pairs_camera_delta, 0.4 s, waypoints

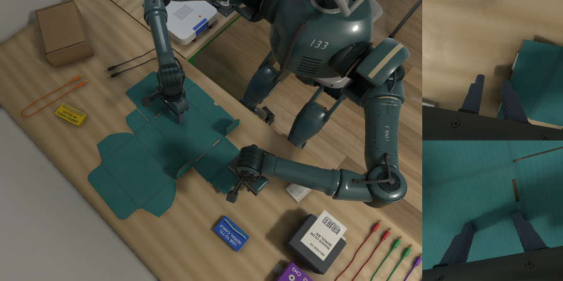R -131 -92 1040, -6 44 90, -67 -68 29, 60. L 107 134 921, 5 40 92, -69 -65 32, 26. Base. Camera 1725, -2 -37 -93

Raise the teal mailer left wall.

R: position x=+1 y=+4 z=+12 rotation rx=+0.2 ry=+0.5 rz=-0.5 | L: position x=-35 y=-42 z=-13 rotation rx=+0.6 ry=-0.2 rz=+0.2 grip=+14 | base forward=+0 left=+0 turn_left=+0.0
